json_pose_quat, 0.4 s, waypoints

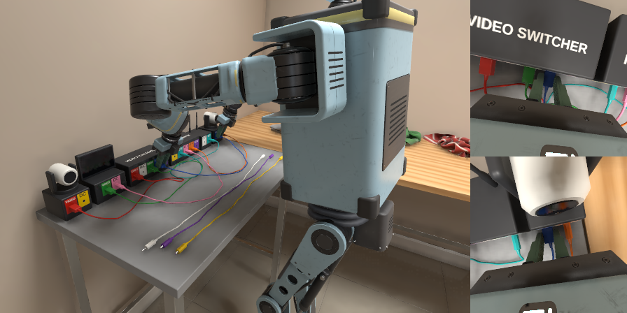R 640 -238 852, 40 6 -91, 17 -99 1, 20. L 567 178 852, 39 9 -91, 18 -98 -2, 20. Base. Camera -282 781 1320, 57 -72 -39, -77 -64 4
{"right": {"position": [0.640, -0.238, 0.852], "rotation": [0.011, -0.975, -0.083, -0.207], "gripper": 0.020}, "left": {"position": [0.567, 0.178, 0.852], "rotation": [0.028, -0.975, -0.084, -0.205], "gripper": 0.020}, "base": [0.000, 0.000, 0.000]}

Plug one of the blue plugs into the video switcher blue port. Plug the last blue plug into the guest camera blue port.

{"right": {"position": [0.638, -0.238, 0.852], "rotation": [0.013, -0.972, -0.081, -0.220], "gripper": 0.000}, "left": {"position": [0.564, 0.176, 0.851], "rotation": [0.025, -0.972, -0.086, -0.216], "gripper": 0.000}, "base": [0.001, 0.000, 0.001]}
